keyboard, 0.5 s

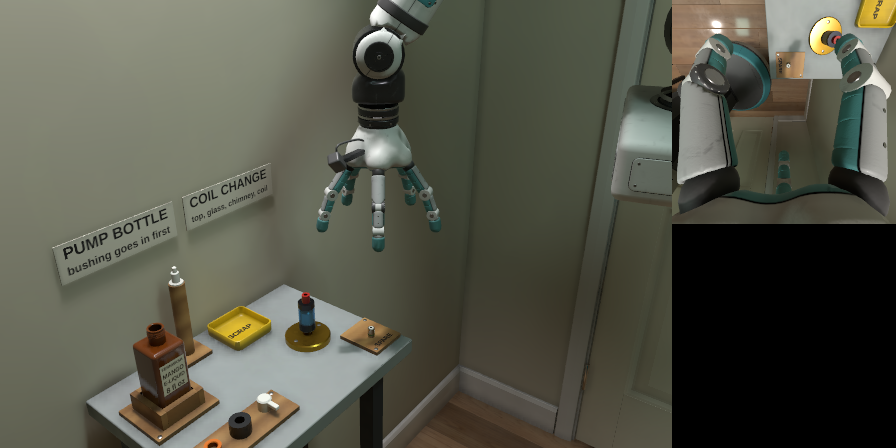R 56 403 879, 0 100 0, 6 0 100, 158, tips 0 -90 147, 85 -28 147, 53 73 147, -53 73 147, -85 -28 147. Camera 641, -1 43 90, 100 3 0

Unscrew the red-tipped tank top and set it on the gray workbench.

> a20 f1 e15 x10 thumb 0 7 0 index -6 2 0 middle -4 -5 0 ring 3 -5 0 little 6 2 0
